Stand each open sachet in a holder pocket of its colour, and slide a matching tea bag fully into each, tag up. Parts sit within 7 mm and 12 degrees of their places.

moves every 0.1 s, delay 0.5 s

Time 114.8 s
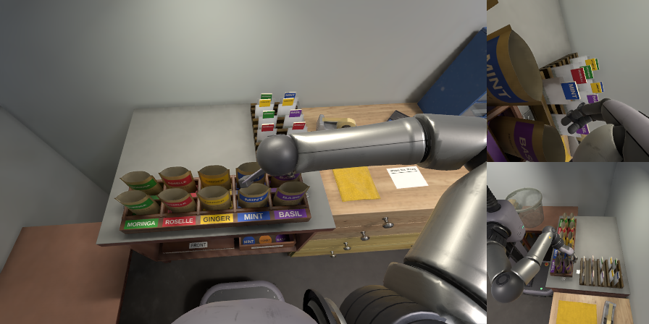C557 R526617323542591498493505600051t512507605i520571605m505571605r492534555e582557288 E496557

hold
hold
hold
Rt500498500i499503500m500496499
Rt500493501i497508501m499482491
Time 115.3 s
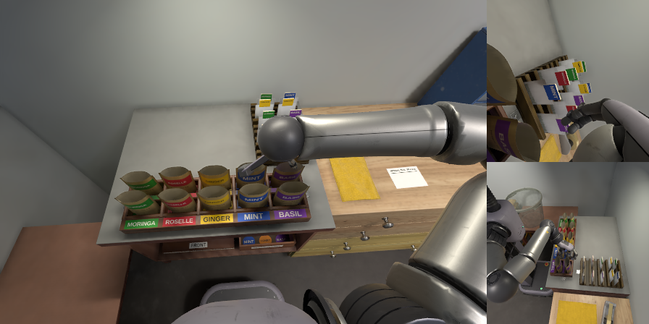C557 R526607322542591498493505600051t512507605i520571605m505571605r492534555e583553286 E496557

Rt500487500i494514500m499471476
Rt500485498i494514498m500472464
Rt500489498m500483470
Rm501494481
hold
Rm501500496
Rm500500498
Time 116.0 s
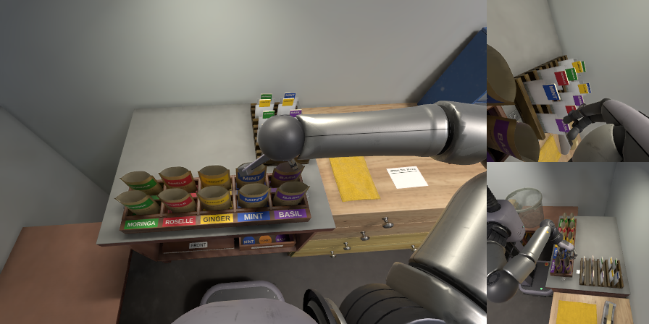C557 R526607323542591498493505600053t512501605i517580606m505553596r492534555e583553286 E496557

hold
R498500501t500504501i499492501
R496500509500500503500t500511501i499483501
R493501520500500506500t500512501
R490502534501500512500t500513500i500487500e503510501
R488503545501500517500t500511500i500487500
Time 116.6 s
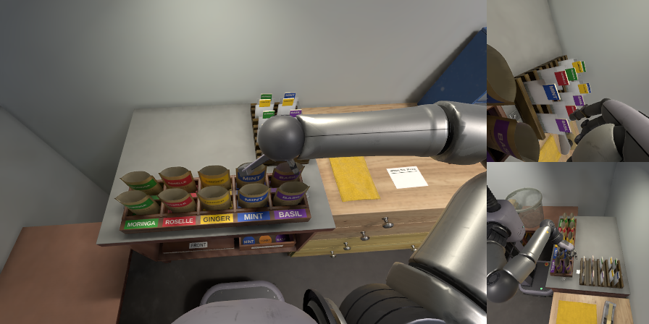C557 R526607323542591498493505600060t512490603i513589604m505537563r492534555e583553286 E496557

R486504555501501523500t500512500i500487500
R484505560502501525500t500512500i500488500
R485508558502500524500t500510500i500490500
R486512550502500519500t500509500i500496500e493516510
R490516535t500510500i500496500e492514510
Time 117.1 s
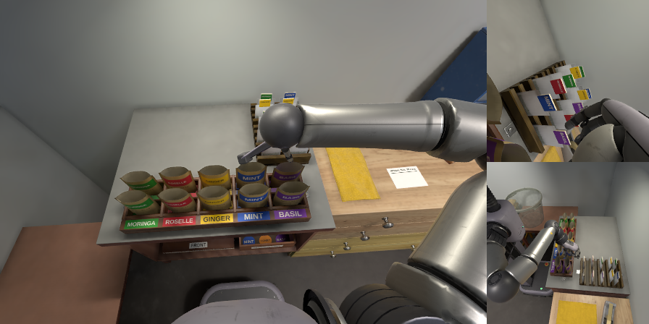C557 R524608330534594498493504600037t512504604i512570605m505537563r492534555e583554287 E496557

R493517521501500506500t501502499i501496499m500500499e494514508
R496513509t500502500i500498500m501500500e497508504
Rt500501500i500499500m501500500
Rt500505499i500497499m500500498r500500499
Rt500501500i500501500m499500500r500500501
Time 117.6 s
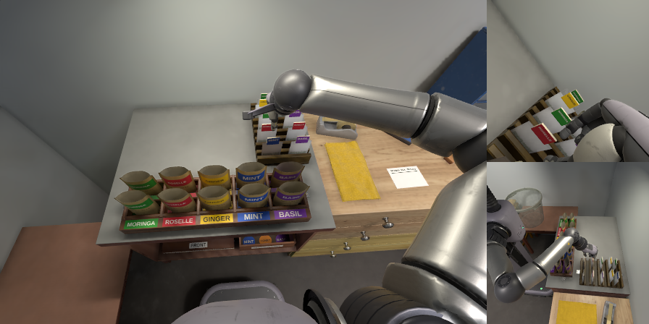C557 R517611354503600499493501600014t512519605i513555605m505537562r492534555e582559289 E496557

Rt500504499i500496499m499500499r500500499
Rt500501501i500502501m500500501r500500501
Rt500503500i500498500r499500500
Rt500500501i500503501m500500501r500500501
Rt500499500
